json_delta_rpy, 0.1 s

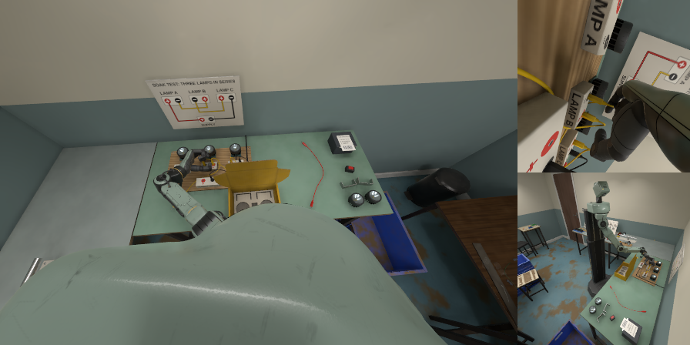R 517 425 85, 59 -75 -31, 79 62 0, 24, tips 23 27 129, 22 87 130, 8 52 88, -13 48 80. Base. Camera 94 21 850, 48 15 -86, 31 -95 0

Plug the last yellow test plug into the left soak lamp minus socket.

{"arm": {"position": {"x": -6.1, "y": 4.6, "z": 10.4}, "rotation": {"roll": 2.3, "pitch": 1.2, "yaw": 0.9}, "grip": 0.20}}
